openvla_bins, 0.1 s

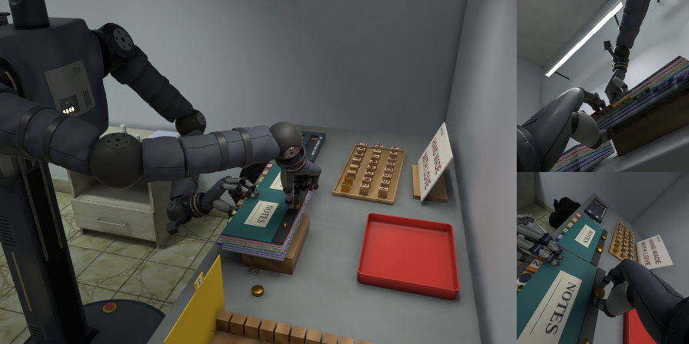R 83 67 1070, 1 89 45, 43 -41 80, 9, tips 16 30 124, 15 64 125, 7 44 63, -10 42 56, -21 41 51. L -18 76 1149, 94 27 -20, -15 86 48, 34, tips 15 -21 124, 24 -71 125, 6 -71 125, -11 -43 55, -22 -42 51. Base. Camera 1433, -2 -89 -45

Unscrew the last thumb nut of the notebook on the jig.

128 128 128 129 128 126 0 128 123 129 127 133 129 129 128 128 129 127 128 128 127 129 128 128 128 128 128 128 51 128 128 128 128 128 128 128 128 128 128 128 128 128 128 128 128 128 128
